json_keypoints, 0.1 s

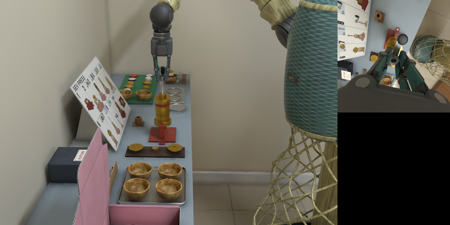R 613 -253 262, 1 0 -100, -96 27 -1, 20. Base. Camera 938 1152 735, -22 -89 -40, -97 24 -1
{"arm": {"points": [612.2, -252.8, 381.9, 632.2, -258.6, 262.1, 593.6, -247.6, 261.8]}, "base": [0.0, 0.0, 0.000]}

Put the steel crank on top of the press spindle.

{"arm": {"points": [611.8, -252.5, 380.6, 637.7, -259.9, 260.8, 587.4, -245.6, 260.5]}, "base": [0.1, 0.0, 0.000]}
